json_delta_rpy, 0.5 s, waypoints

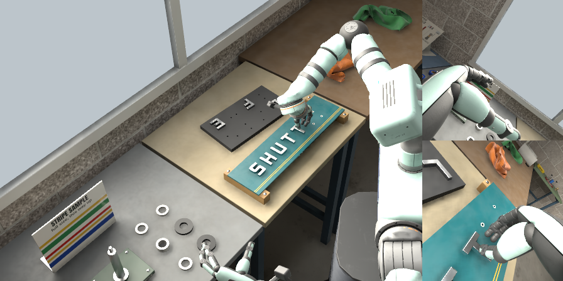R 347 -381 61, 2 1 -100, -47 -88 -2, 15, tips 13 27 104, 18 54 105, 4 55 106. L 432 333 370, 28 -95 -16, -96 -28 -4, 81, tips 13 10 103, 18 -89 104, 3 -89 105. Base. Camera 266 885 1292, 22 -66 -72, -97 -24 -7

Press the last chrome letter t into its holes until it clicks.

{"right": {"position": {"x": 9.4, "y": -16.9, "z": 21.9}, "rotation": {"roll": -0.8, "pitch": 1.3, "yaw": -0.3}, "grip": 0.30, "thumb": {"thumb_x": -1.6, "thumb_y": -6.6, "thumb_z": 1.2}, "index": {"index_x": 0.0, "index_y": 2.0, "index_z": 0.0}, "middle": {"middle_x": 0.0, "middle_y": 1.0, "middle_z": 0.0}}, "left": {"position": {"x": 2.8, "y": -3.5, "z": 0.7}, "rotation": {"roll": 0.2, "pitch": 0.1, "yaw": 0.0}}}
